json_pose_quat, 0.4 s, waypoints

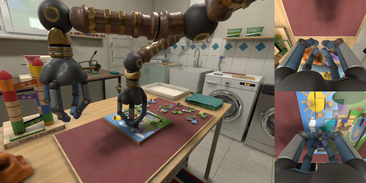R 587 -10 54, 1 0 -100, -85 -53 0, 15, tips 0 -17 178, 17 0 179, 0 18 178, -17 0 178. L 657 246 180, 0 0 -100, -84 -54 0, 22, tips 0 20 179, 21 0 179, 0 -21 179, -21 0 179. Camera 261 460 388, 51 -80 -30, -84 -54 3
{"right": {"position": [0.587, -0.010, 0.054], "rotation": [0.000, 0.876, -0.483, 0.004], "gripper": 0.015, "thumb": [0.000, -0.017, 0.178], "index": [0.017, 0.000, 0.179], "middle": [0.000, 0.018, 0.178], "ring": [-0.017, 0.000, 0.178]}, "left": {"position": [0.657, 0.246, 0.180], "rotation": [0.000, 0.876, -0.482, 0.001], "gripper": 0.022, "thumb": [0.000, 0.020, 0.179], "index": [0.021, 0.000, 0.179], "middle": [0.000, -0.021, 0.179], "ring": [-0.021, 0.000, 0.179]}}

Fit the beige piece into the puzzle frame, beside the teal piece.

{"right": {"position": [0.585, -0.025, 0.078], "rotation": [0.000, 0.863, -0.506, 0.000], "gripper": 0.023, "thumb": [0.000, -0.021, 0.178], "index": [0.022, 0.000, 0.179], "middle": [0.000, 0.021, 0.179], "ring": [-0.021, 0.000, 0.178]}, "left": {"gripper": 0.021, "thumb": [0.000, 0.020, 0.178]}}
